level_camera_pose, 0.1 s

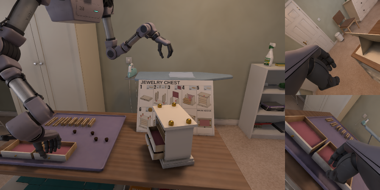R -422 465 561, 0 100 1, -10 -1 99, 16, tips 15 31 124, 22 63 125, 5 62 125, -12 63 122, -32 64 110. L 157 138 1144, 12 99 2, -90 10 41, 25, tips 15 -27 124, 22 -67 125, 5 -66 125, -13 -67 122, -32 -68 110. Base. Camera 1329, -1 35 94, 100 2 0
R394616390500600501490499599016t500500500i500500500m500500500r500500500l500500500 L539534536512599502410510541025t500500500i500500500m500500500r500500500l500500500 B500500500

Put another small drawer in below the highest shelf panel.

R394618390500600500490500599016m500499500r500499500 L539535536512599502410510541025i500500501
